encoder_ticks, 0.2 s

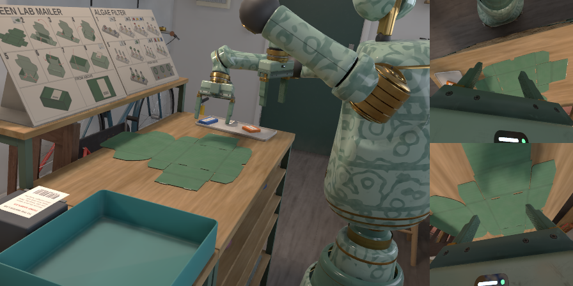R joints 89 33 -79 80 125 -95 -20, 565 -121 939, -4 37 -93, -100 -6 1, 100. L joints 126 7 -98 107 144 -93 96, 354 -39 1054, -3 -2 -100, 45 89 -3, 79. Torso joints 289. Base. Camera 128 1212 1321, 28 -90 -32, -94 -33 11
3056,2419,1146,2960,3474,969,1824,100,3485,2127,933,3260,3688,994,3135,79,289,0,0,2048

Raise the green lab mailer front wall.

3050,2381,1143,2926,3455,979,1822,96,3426,2147,933,3279,3638,982,3042,67,289,0,0,2048
